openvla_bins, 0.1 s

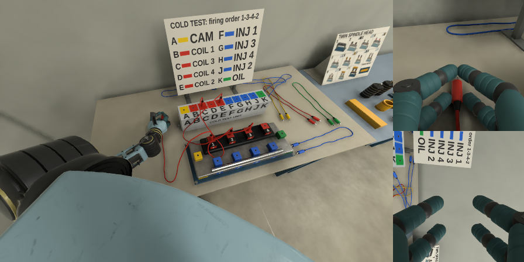R 454 -113 250, -33 -67 66, -16 -65 -74, 30, tips 19 -23 131, 19 23 131, -19 23 131, -19 -23 131. L -183 -74 687, -2 -60 80, 100 -2 1, 0, tips 19 6 132, 19 -8 132, -19 -15 132, -19 13 132. Base. Head 25 58. Camera 1390, 0 -53 -85

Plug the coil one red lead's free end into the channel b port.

128 128 128 128 128 128 69 128 128 128 128 128 128 128 128 128 128 128 128 128 127 126 128 128 128 0 128 125 127 128 133 126 128 133 125 128 123 125 128 128 128 128 128
